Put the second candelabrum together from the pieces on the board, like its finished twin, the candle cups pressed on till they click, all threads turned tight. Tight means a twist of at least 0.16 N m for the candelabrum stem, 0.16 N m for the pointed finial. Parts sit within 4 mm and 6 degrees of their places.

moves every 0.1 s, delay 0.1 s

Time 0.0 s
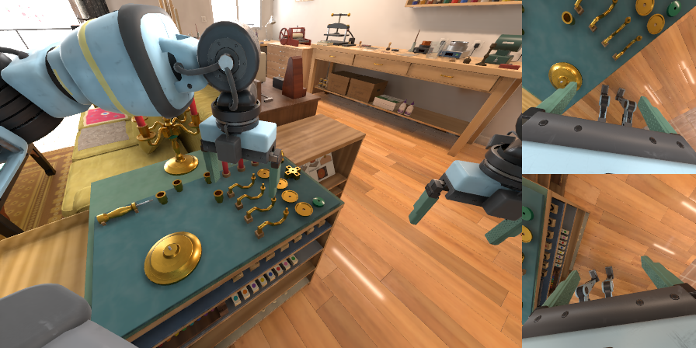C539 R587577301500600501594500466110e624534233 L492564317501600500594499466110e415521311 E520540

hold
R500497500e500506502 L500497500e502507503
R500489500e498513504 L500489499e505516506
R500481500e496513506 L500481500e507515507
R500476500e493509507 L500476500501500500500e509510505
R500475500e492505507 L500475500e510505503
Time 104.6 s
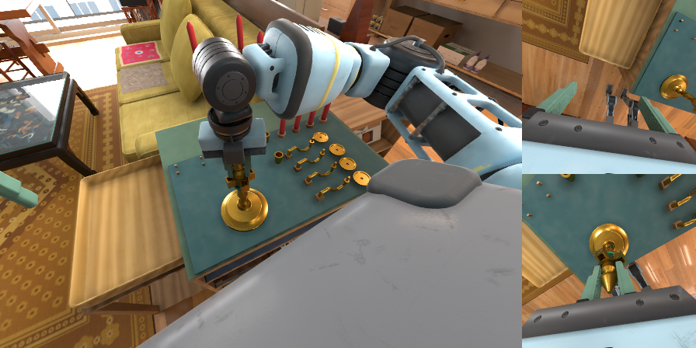C554 R487587310499600501600501500025e561543334 L408560272500600501584499554110e376529206 E468554

R501499499500555501500
R500499499500551501500e501497500
R500499499500533500500
hold
hold
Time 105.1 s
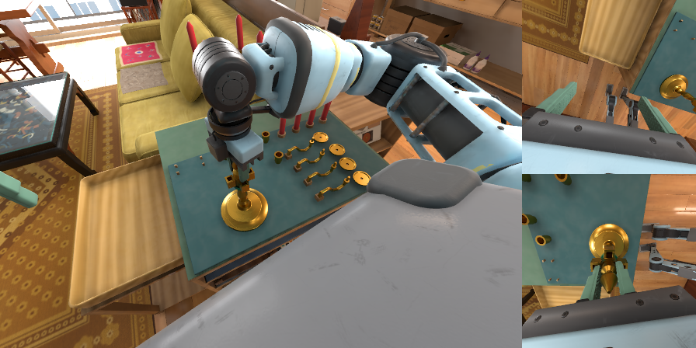C554 R487587310500600500562501422025e561542335 L408560272500600501584499554110e376529206 E468554

hold
R500499499500500500511
hold
hold
hold
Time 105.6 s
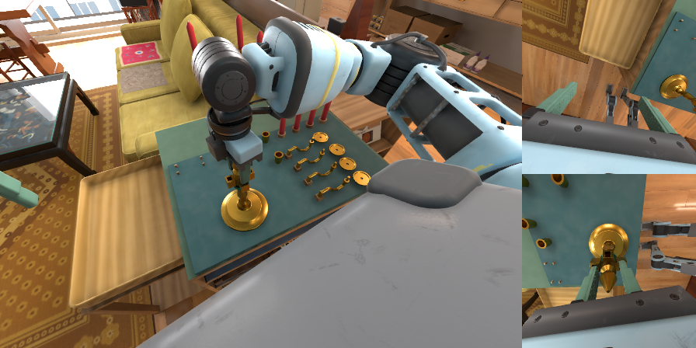C554 R487587310500600500561501421036e561542335 L408560272500600501584499554110e376529206 E468554

R500500500500487500500
R500500500500465500500
R500500500500450500500
R500500500500445500500
R500500500500445500500e501498500
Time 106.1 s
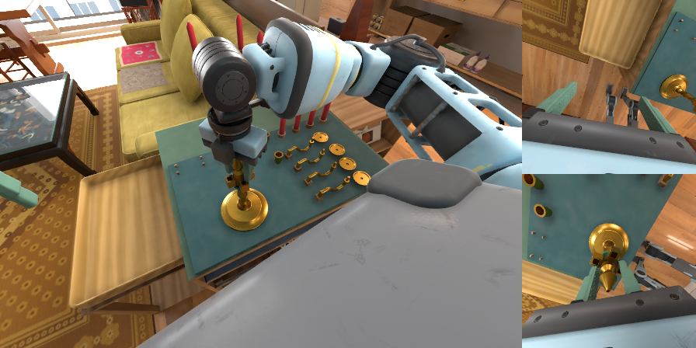C554 R487586310499600501593501464036e561543335 L408560272500600501584499554110e376530206 E468554

R500500500500445499500
R501500500500445499500
R500500500500444500500
R500500501500445500500e500499500
R500500500500445499500
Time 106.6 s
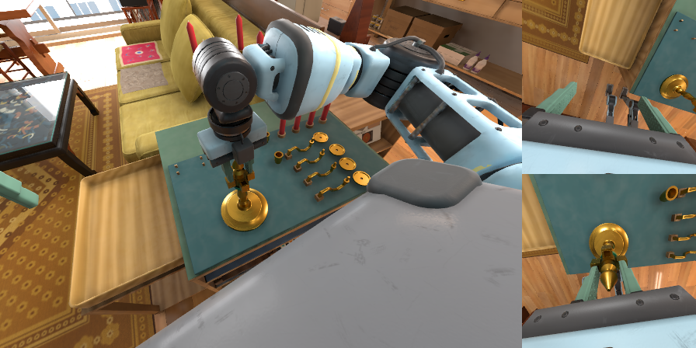C554 R488587310499600501579500561036e561544335 L408560272500600501584499554110e376530206 E468554

R500500500500445499500
R500500500500445500500
R500500500500444500500e501499500
R500500500500445500500
R500500500500445499500
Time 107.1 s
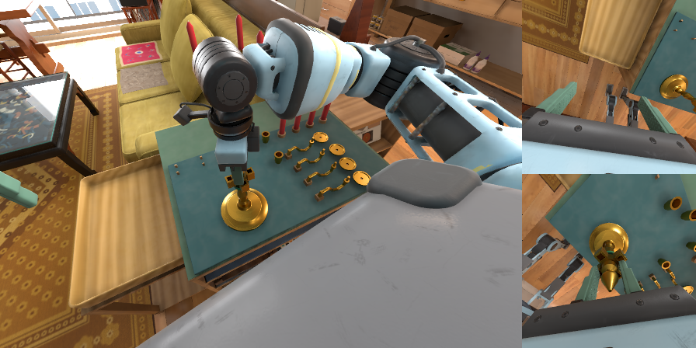C554 R488586310499600501488499599036e561543335 L408560272500600501584499554110e376529206 E468554

R500500500500445499500
R500500500500445500500e501498500
R500500500500445500500
R500500500500445500500
R500500500500445499500
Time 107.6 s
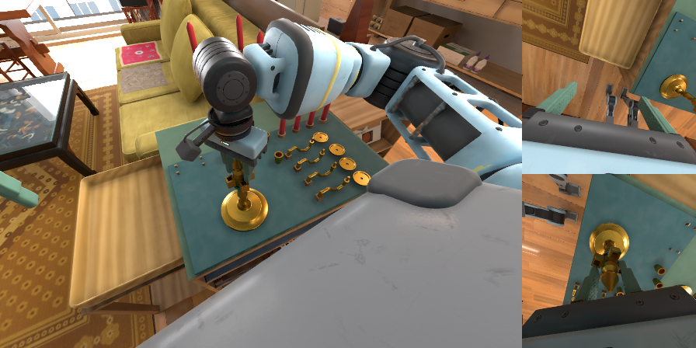C554 R488587310499600501409499541036e561543335 L408560272500600501584499554110e376530206 E468554

R500500500500444499500e499499500
R500500500500444500500
R500500500500445500500
R500500500500445500500
R500500500500445500500e500498500
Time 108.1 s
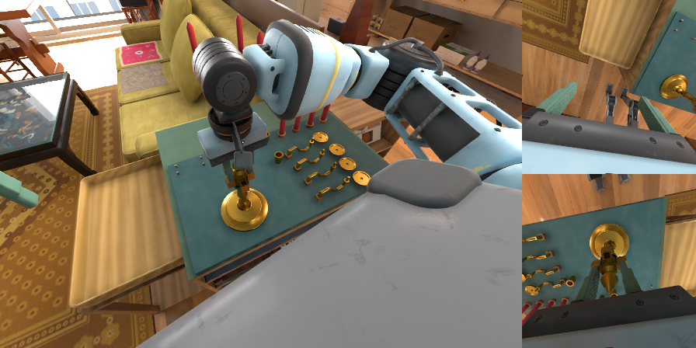C554 R488587310499600501418500442036e561544335 L408560272500600501584499554110e375530206 E468554

R500500500500444499500
R500500500500445499500
R500500500500445500500
R500500500500457500500e501499500
R500500500500479500500
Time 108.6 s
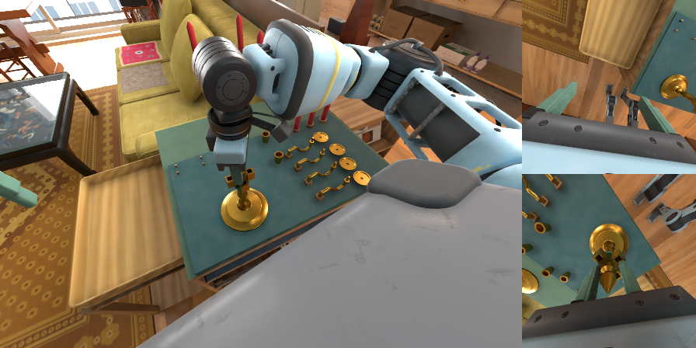C554 R488586310499600501506501400036e561544335 L408559272500600501584499554110e376529206 E468554

hold
hold
R500500500500500500479
hold
hold
hold
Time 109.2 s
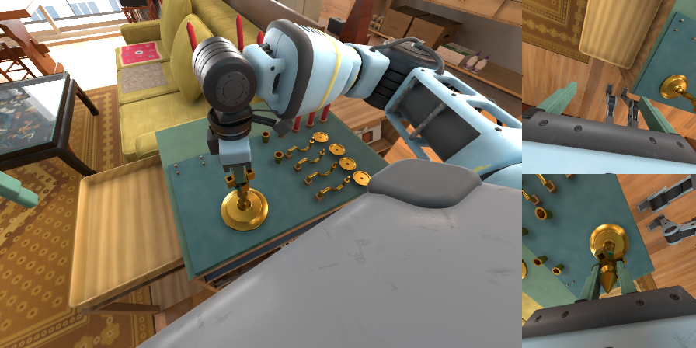C554 R488586310499600501516501401025e561544335 L408560272500600501584499554110e376529206 E468554

hold
hold
R500500499499513500500
R500500499499535500500
R500500499500550500500
R500500499500555501500e501498500
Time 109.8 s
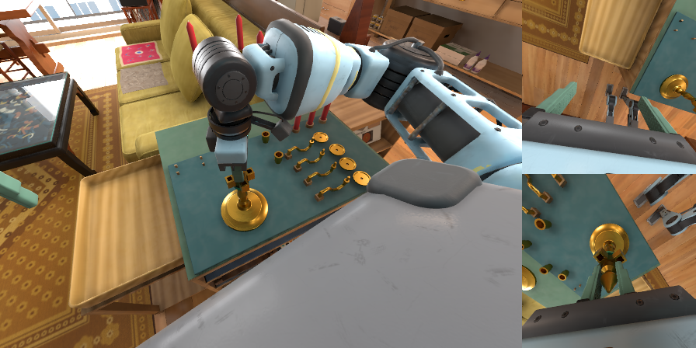C554 R488586310499600501493501400024e561544335 L408560272500600501584499554110e376529206 E468554

R500500499500555501500
R500500499500555501500
R500500500500556500500
R500500500500556500500e499498500
R501500500500555501500
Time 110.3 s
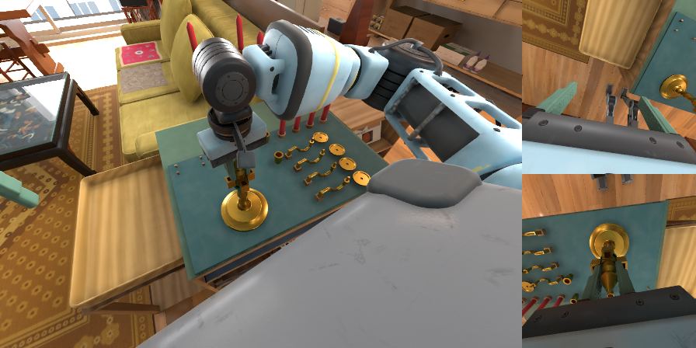C554 R487587310499600501411500455024e560545335 L408560272500600501584499554110e376530206 E468554

R501500500500556501500
R501500500500555500500e500498500
R501500500500556500500
R501500500501555501500
R501500500501556501500
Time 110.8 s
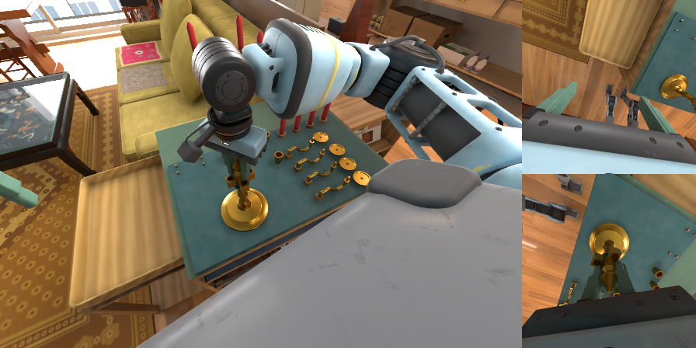C554 R487587310499600500415499553024e561543335 L408560272500600501584499554110e376530206 E468554

R501500500500556500500e500498500
R501500499500555500500
R501500499500556500500
R501500499500555500500
R501499499500555500500e500497500
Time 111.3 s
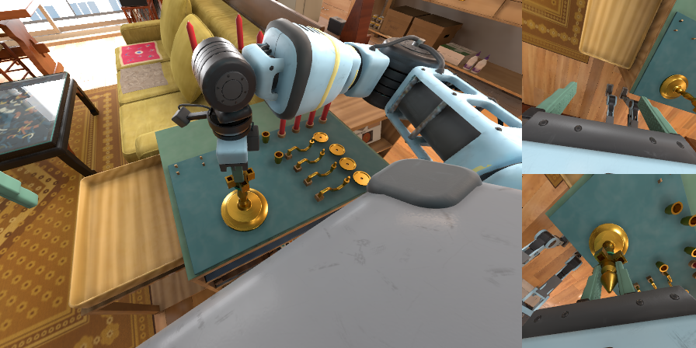C554 R487587310499600501503499600024e561543334 L408560272500600501584499554110e376529206 E468554

R501499499500555501500
R501499499500556501500
R501499499500556500500
R501499499500556500500e499498500
R501499499500556500500
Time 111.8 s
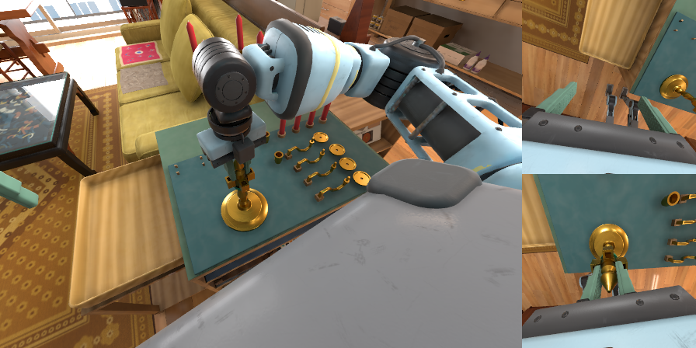C554 R487587310499600501587500549024e561543334 L408560272500600501584499554110e376530206 E468554

R501499499500555501500
R501499499500555501500e502499500
R501499499500555501500
R500499499500555501500
R500499499500543501500e501497500
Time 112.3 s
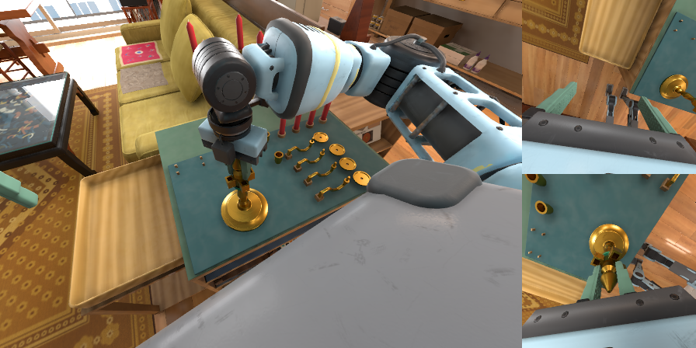C554 R488587310500600501587501450024e561543335 L408560272500600501584499554110e376529206 E468554

R500499499500521501500
hold
hold
R500499499500500500512
hold
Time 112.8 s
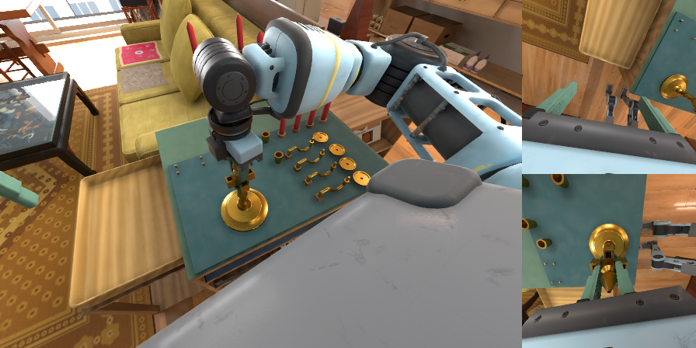C554 R488587310499600500561501421024e561542335 L408560272500600501584499554110e376530206 E468554

hold
hold
R500500500501496500500
R500500500500477500500
R500500500500456500500
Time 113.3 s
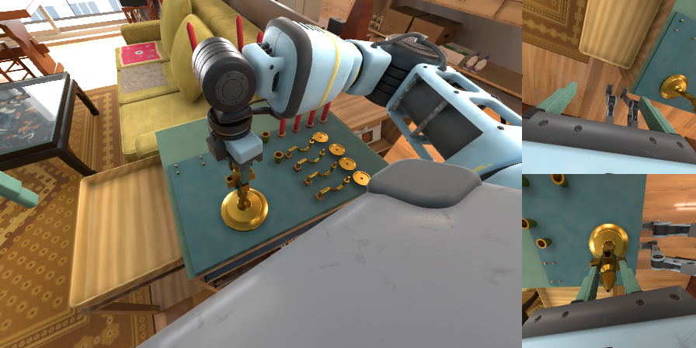C554 R488587310499600501562501422036e561542335 L408560272500600501584499554110e376530206 E468554

R500500500500446500500
R500500500500445500500e500499500
R500500500500444499500
R500500501500444499500
R500500500500444499500
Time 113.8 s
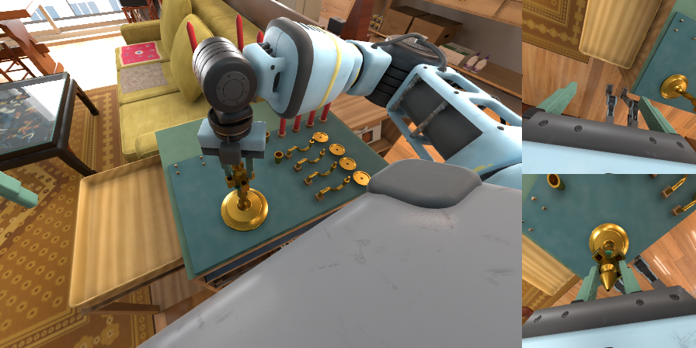C554 R488586310499600501600501503036e561543335 L408560272500600501584499554110e376529206 E468554

R500500500500445500500e501499500
R500500500500445500500
R500500500500445499500
R500500500500445499500
R500500500500445500500e501499500
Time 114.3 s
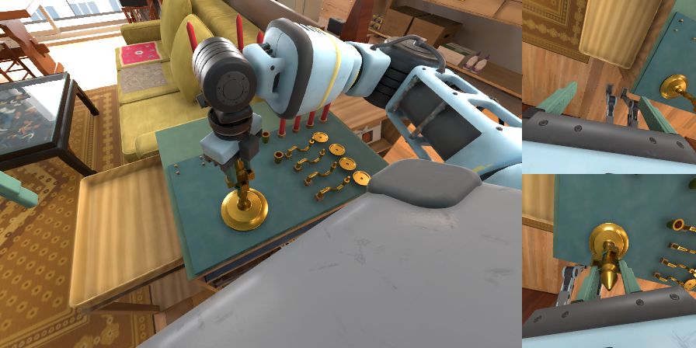C554 R488587310499600501548500588036e561543335 L408560272500600501584499554110e376530206 E468554

R500500500500445500500
R500500500500444499500
R500500500500444499500
R500500500500444500500e501499500
R500500500500445500500
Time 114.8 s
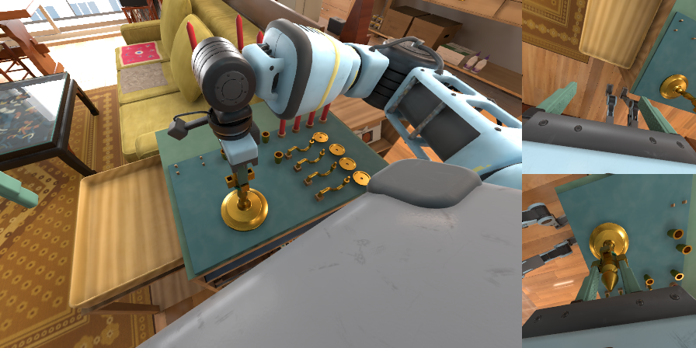C554 R488586310499600501449499586036e560544335 L408560272500600501584499554110e376530206 E468554

R500500500500445499500
R500501500500444499500
R500500500500444500500e501499500
R500500500500445500500
R500500500500445500500
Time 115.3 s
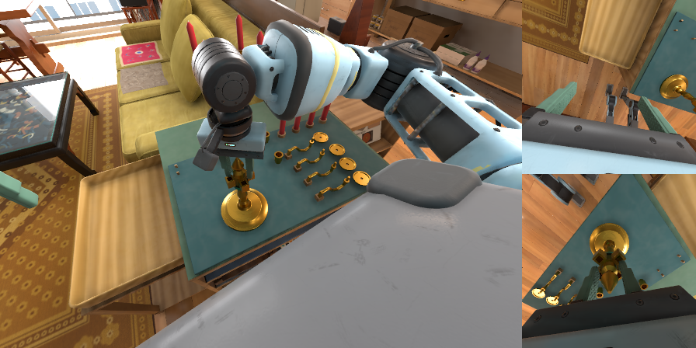C554 R488587310499600501400499500036e561544335 L408560272500600501584499554110e376530206 E468554

R500500500500445499500
R500500500500445499500e499498500
R500500500500445500500
R500500500500445500500
R500500500500444500500
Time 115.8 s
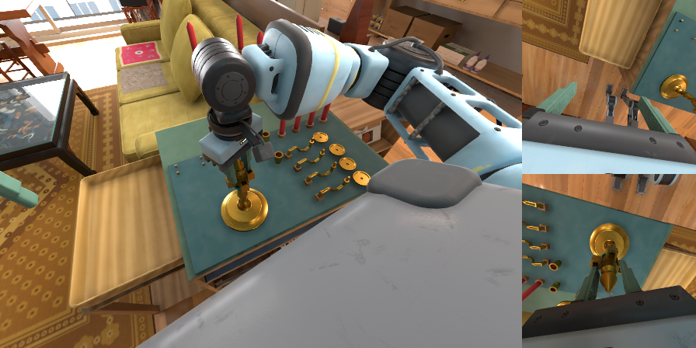C554 R488587310500600501439501420036e561544335 L408560272500600501584499554110e376530206 E468554

R500500500500448499500e499498500
R500500500500467499500
hold
hold
R500500500500500500479
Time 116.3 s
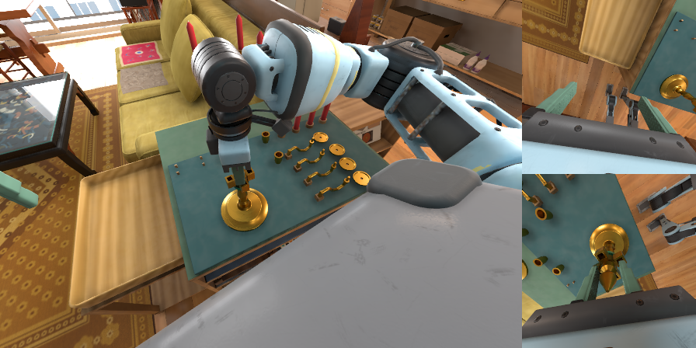C554 R488587310500600501516501401036e560544335 L408560272500600501584499554110e376530206 E468554

hold
hold
hold
R500500499499504500500
R500500499499523501500
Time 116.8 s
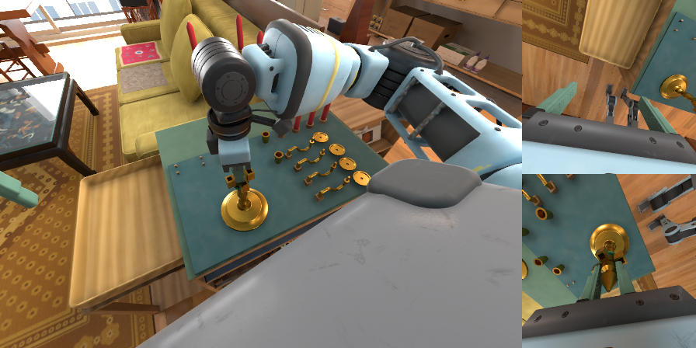C554 R487587310500600501516501401025e560544335 L408560272500600501584499554110e376529206 E468554

R500500499500543501500
R500500499500553500500e502498501
R500500499500555500500
R501500499500555500500
R501500499500554501500
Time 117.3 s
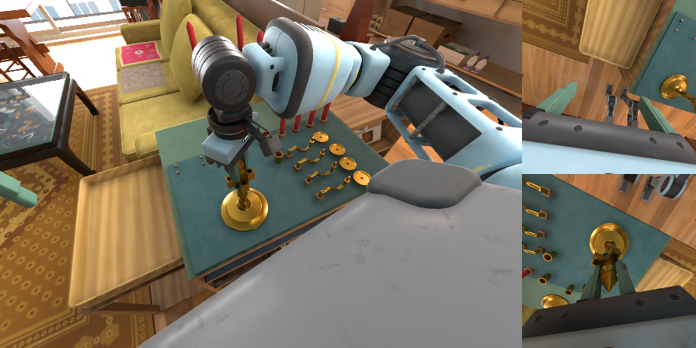C554 R488586310499600501446500416025e561543335 L408559272500600501584499554110e376529206 E468554

R500500499500554501500
R500500499500555500500e500498500
R501500499500555500500
R501500500500555500500
R501500500500555501500
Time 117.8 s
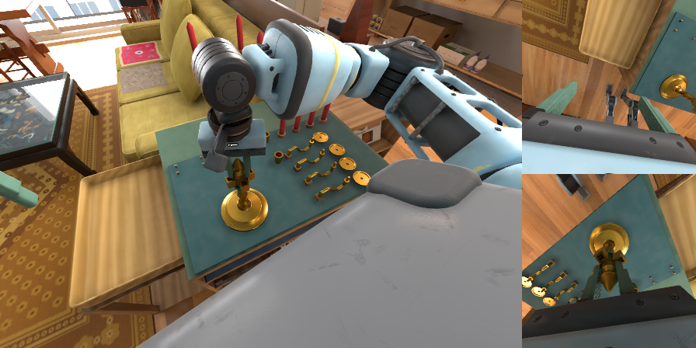C554 R487587310499600501400499502025e561544335 L408560272500600501584499554110e376529206 E468554

R501500499500555501500e501498500
R501500499500555501500
R501500499500555501500
R501499500500554500500e500497500
R501499499500555500500
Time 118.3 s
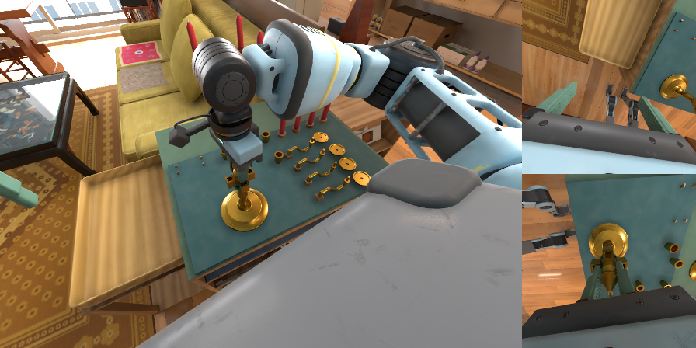C554 R487587310499600501449499586025e561544334 L408560272500600501584499554110e376529206 E468554

R501499499500554501500
R501499499500554501500
R501499499500554500500
R501499499500555500500e499497500
R501499499500555500500
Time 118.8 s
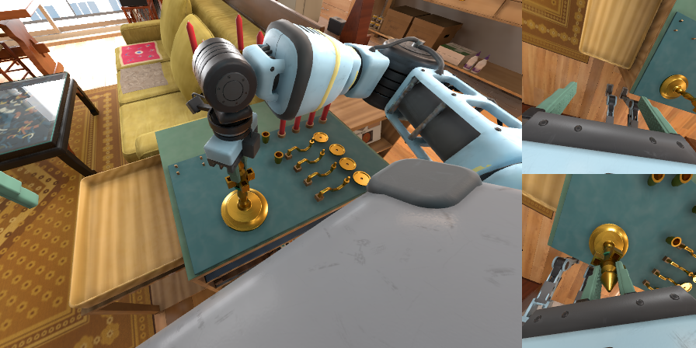C554 R487587310499600501546500589025e561544334 L408560272500600501584499554110e376530206 E468554

R501499499500555500500
R501499499500555501500
R501499499500555501500e501497500
R500499500500555500500
R500499500500556500500
